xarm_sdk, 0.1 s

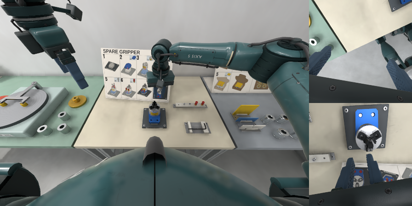R 476 -21 994, 1 2 -100, -18 98 2, 24. L 370 240 1174, 0 2 -100, -65 -76 -1, 110. Base. Head 0 48. Camera 108 1 1345, 67 0 -74, 0 -100 0
right.set_servo_cartesian([476.2, -20.6, 994.0, 178.9, 0.5, -169.8])
right.set_gripper_position(189)
left.set_servo_cartesian([369.9, 239.5, 1174.3, -179.4, 0.8, -40.6])
left.set_gripper_position(850)
base.move(0.0, 0.0, 0.0)
head.move(0.1, 48.0)

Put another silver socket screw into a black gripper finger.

right.set_servo_cartesian([489.3, -60.5, 983.0, 179.6, 0.8, -149.8])
left.set_servo_cartesian([370.1, 239.2, 1174.1, -179.4, 0.8, -40.6])
head.move(0.2, 48.0)
